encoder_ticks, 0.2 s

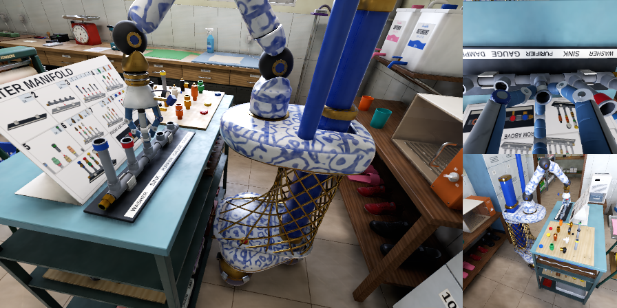R joints -13 28 25 112 -12 41 -13, 412 253 904, -1 7 -100, 53 84 5, 20, tips 0 -14 145, 19 11 146, -15 9 145. Torso joints 523. Base. Camera 99 754 1235, 9 -81 -58, -99 -16 6
1901,2370,2336,3317,1912,2519,1895,20,0,-14,145,19,11,146,-15,9,145,523,0,0,2048

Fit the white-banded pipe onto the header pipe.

1903,2369,2336,3318,1913,2519,1893,20,0,-14,145,20,11,146,-16,9,145,523,0,0,2048
